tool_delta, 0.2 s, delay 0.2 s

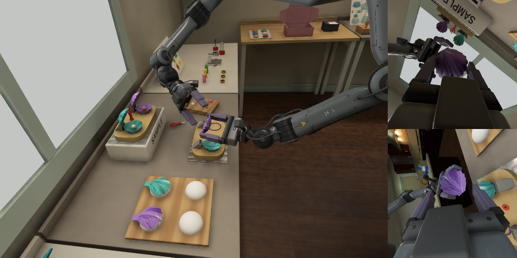R -21 487 744, 56 42 -72, -43 88 18, 94. L 9 514 699, -91 -1 41, -38 39 -84, 76. Base. Camera 690, -5 60 80, 100 8 0

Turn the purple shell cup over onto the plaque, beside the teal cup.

R500500500 L500490500505492512497 B500500500
